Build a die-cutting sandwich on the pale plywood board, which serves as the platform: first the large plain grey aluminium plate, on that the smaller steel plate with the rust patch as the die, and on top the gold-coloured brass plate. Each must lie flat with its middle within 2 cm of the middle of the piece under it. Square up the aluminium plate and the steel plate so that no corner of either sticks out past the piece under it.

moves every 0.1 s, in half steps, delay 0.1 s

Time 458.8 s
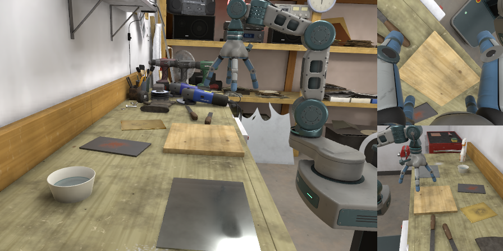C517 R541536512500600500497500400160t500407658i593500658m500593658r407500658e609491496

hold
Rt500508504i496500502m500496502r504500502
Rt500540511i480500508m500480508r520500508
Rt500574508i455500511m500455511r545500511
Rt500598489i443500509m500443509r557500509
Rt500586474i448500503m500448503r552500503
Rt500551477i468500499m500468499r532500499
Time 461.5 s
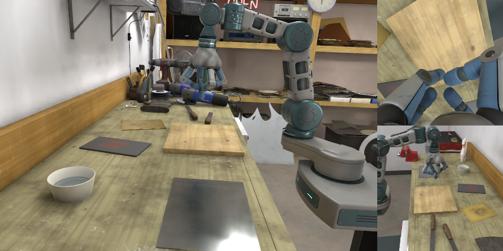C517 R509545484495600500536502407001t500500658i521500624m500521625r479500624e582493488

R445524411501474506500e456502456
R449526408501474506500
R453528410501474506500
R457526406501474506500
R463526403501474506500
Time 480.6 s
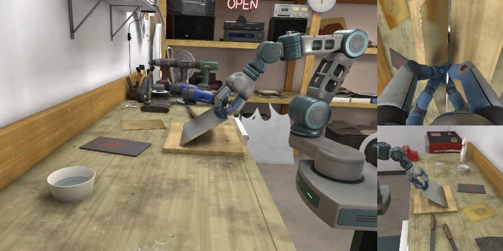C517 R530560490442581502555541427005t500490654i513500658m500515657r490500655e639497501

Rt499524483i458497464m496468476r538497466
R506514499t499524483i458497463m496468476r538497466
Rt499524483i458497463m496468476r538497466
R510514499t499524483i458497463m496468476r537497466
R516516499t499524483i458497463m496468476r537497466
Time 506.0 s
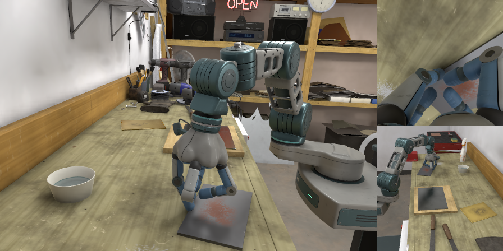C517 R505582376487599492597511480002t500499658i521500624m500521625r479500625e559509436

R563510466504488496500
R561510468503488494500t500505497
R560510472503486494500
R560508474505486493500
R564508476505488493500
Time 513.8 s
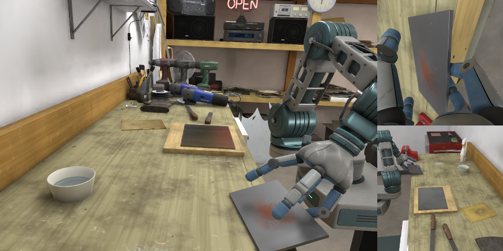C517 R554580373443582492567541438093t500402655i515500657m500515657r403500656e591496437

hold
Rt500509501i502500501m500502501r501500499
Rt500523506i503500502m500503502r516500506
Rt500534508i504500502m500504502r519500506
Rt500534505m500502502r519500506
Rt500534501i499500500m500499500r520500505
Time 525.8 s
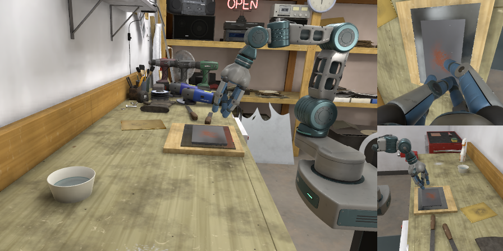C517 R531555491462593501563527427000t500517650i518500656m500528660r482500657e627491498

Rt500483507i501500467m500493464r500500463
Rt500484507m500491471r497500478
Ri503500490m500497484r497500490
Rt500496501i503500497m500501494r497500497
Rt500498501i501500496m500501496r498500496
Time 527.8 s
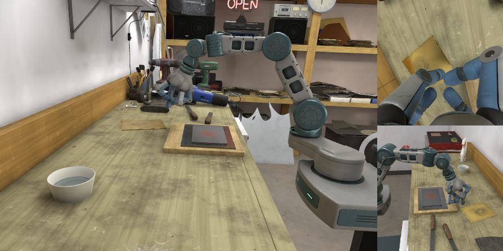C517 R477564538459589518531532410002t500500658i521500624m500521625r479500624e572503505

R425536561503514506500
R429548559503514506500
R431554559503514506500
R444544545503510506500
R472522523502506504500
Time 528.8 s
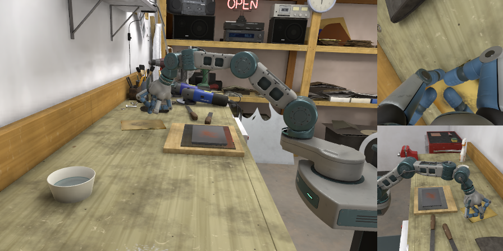C517 R459576553458587524517534408002t500500658i521500624m500521625r479500624e552518509

R500514500
R500528500
R500534500
R500530498
R501518492500498498500
R504506484498498498500
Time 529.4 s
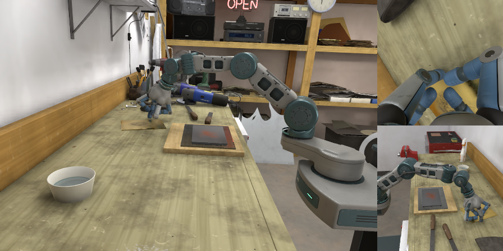C517 R459583553458587525518534408002t500500658i521500624m500521625r479500624e552519510

R505504471498498496500e505500493
R509502463497496494500
R511502449495492490500
R514502434493492489500
R513504422493490489500t500504498
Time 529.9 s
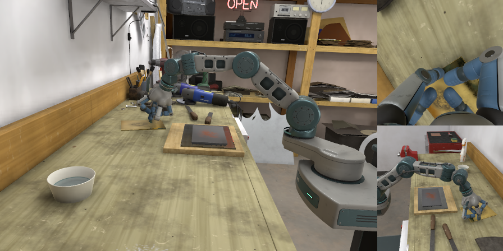C517 R461582545461590521522531408005t500497659i521500624m500521625r479500624e554516507

R511504423495490490500
R509504423495488490500t500505497
R505504423495488490500t500505497
R503504423495488490500
R501504424497488492500t500504498
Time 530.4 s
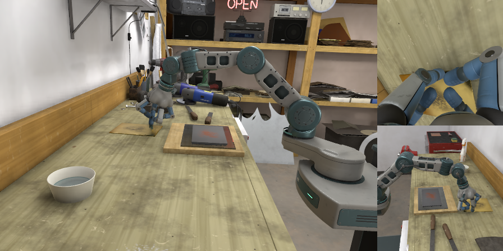C517 R464582526466593515532526409002t500500657i521500624m500521625r479500624e555512500

R497504424497488494500
R495504428497488494500
R494504438497490494500t500502499
R495504450498492496500
R495504470t500501500
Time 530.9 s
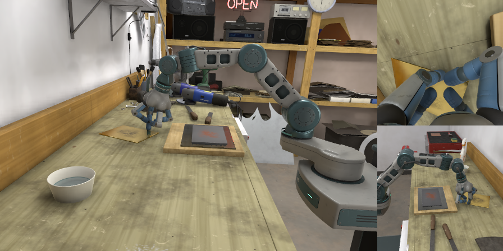C517 R463582509469595510541523412000t500502657i521500624m500521625r479500624e554511493

R499504486t500501500
R499504494500498498500t500499500
hold
hold
R485504513500500504500
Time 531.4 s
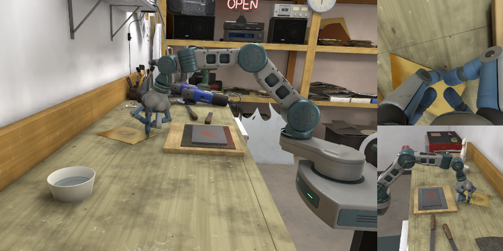C517 R463582507470595510543523412001t500501657i521500624m500521625r479500624e553511493

R471504529503502508500
R463504538503504510500e483524514
R463502532503504510500
R464500525503502510500t500499501
R461500516503500510500
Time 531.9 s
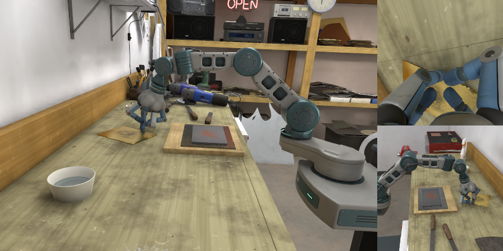C517 R454583514463592513539528412000t500502656i521500624m500521625r479500624e549516495

R460502498503498510500t500499502
R460502478503496508500t500498502
R460502458503492506500
R459508446503490506500t500498501
R462508441501490506500
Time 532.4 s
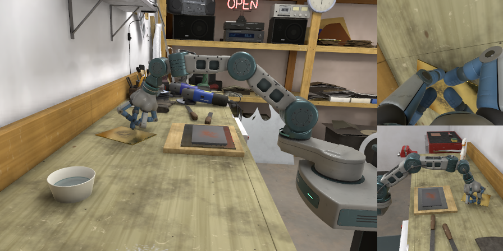C517 R445582510457589513540532414003t500499659i521500624m500521625r479500624e544519492

R466508439500490504500
R468508437500488502500
R470508433500488502500
R476506434500490502500
R478506436500490502500t500505497
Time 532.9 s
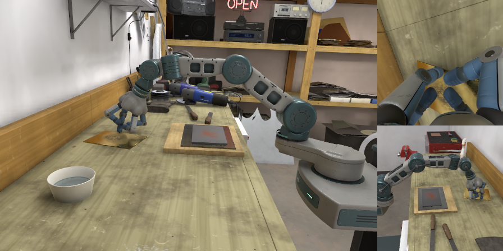C517 R436582494453587510546534418006t500496660i521500624m500521625r479500624e539521484

R483506443500490500500t500506496
R488506453500492500500t500505497e492514483
R495506470t500505497e497508490
Rt500505497
hold
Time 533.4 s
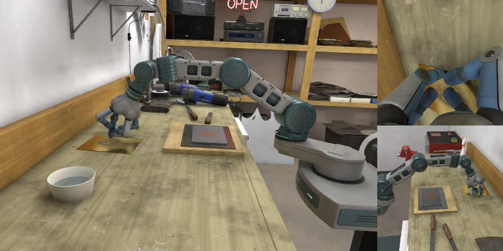C517 R434582485451587508550535421004t500498658i521500624m500521625r479500624e537522480

Rt500505497
Rt500505497
R496506498498500500500t500505498
R487506507498500502500t500505498
R481506494500498504500
R481506464500494502500
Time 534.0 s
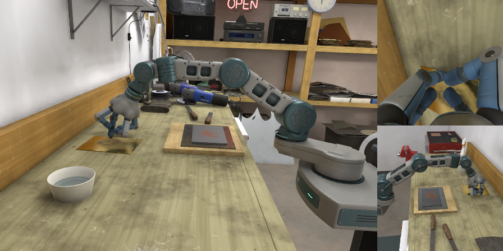C517 R431582487450586508549536421000t500504656i521500624m500521625r479500624e536524481

R486504435500490500500
R489506423500488500500t500501500
R493506424500488500500t500501500
R497506424500490498500t500501500
R501506422500490498500t500501499
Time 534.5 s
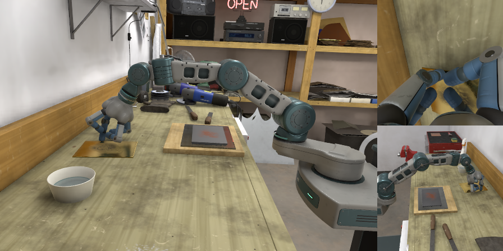C517 R429582470448586504555537425002t500500658i521500624m500521625r479500624e534524473

R505506421500488498500t500501499e499506470
R510506431500488496500
R511504443500490496500t500504498
R508506457
R506506475t500505497
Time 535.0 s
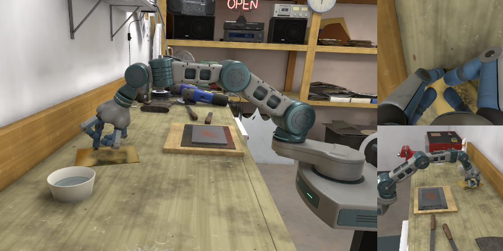C517 R430582455449586500561536430003t500498659i521500624m500521625r479500624e534524467

Rt500505497
hold
Rt500505497
R501506494
R492506497500498500500
R485504491498498502500t500505497
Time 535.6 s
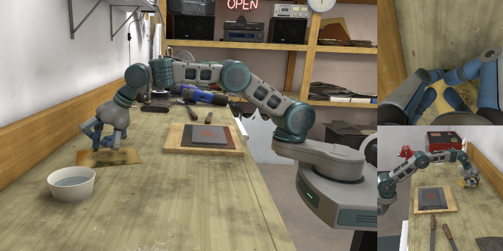C517 R430582455449586500561536430001t500501657i521500624m500521625r479500624e534525466

R495504468498496500500
R513504445500492496500
R526504431501490494500
R532504431501488492500t500503499
R536504432499488492500t500503499
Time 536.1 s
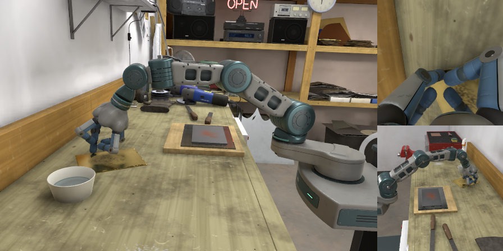C517 R432582443451587497566535434001t500501657i521500624m500521625r479500624e534524461

R540504434499490490500t500503499
R542504438501490490500
R543504442501490490500t500502499e514494481
R542502450501492490500
R535502463501494492500
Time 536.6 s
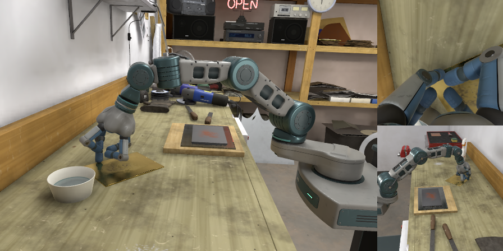C517 R442582428458590494574530439002t500500658i521500624m500521625r479500624e538521456

R520502478t500503498
R509502491500498498500
hold
hold
R510500519500502496500
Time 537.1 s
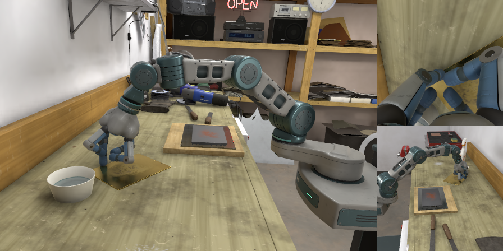C517 R445582426460591493575529441001t500500657i521500624m500521625r479500624e539520455

R520500538501504494500t500502499
R528500542501506492500
R532500525501504492500
R540500496501498490500t500499500
R548500471501494490500
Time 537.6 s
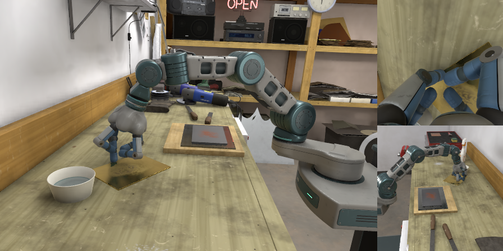C517 R452582432465594495575525439002t500500658i521500624m500521625r479500624e542516460

R550500455501492490500t500501499
R550500451503490490500t500502499
R548500455503490490500
R550502455501490490500
R550500455501490490500t500503499e515498489
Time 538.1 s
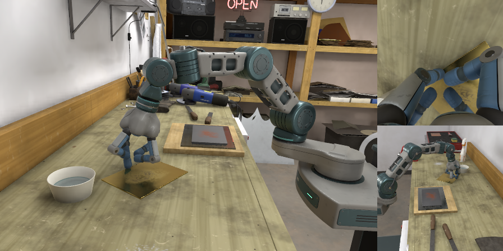C517 R465582421474596494582519446003t500499658i521500624m500521625r479500624e547513456

R550502457501490490500
R543502464501492492500
R536502473501494494500
R521502484t500503499
hold
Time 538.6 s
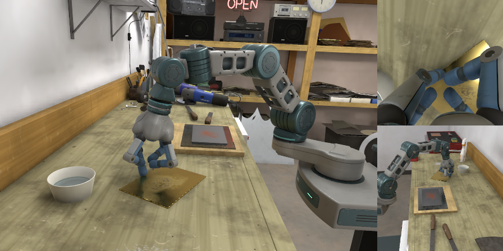C517 R475582412479598494586515451002t500500658i521500624m500521625r479500624e550512453

hold
Rt500502499
Rt500501499
R511502491500498498500
R534502477502494496500
R555502465503490494500t500502498
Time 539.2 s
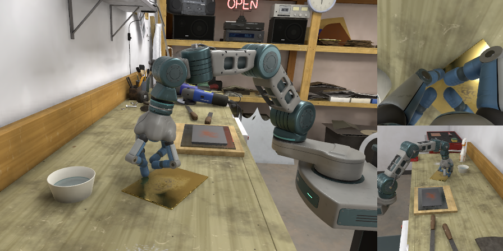C517 R478582411481598494587514453003t500499658i521500624m500521625r479500624e552511452

R561502460503488492500
R561502462501488492500t500502498
R559502462501490492500
R561502464503490492500t500503499
R561500464503488492500t500503499
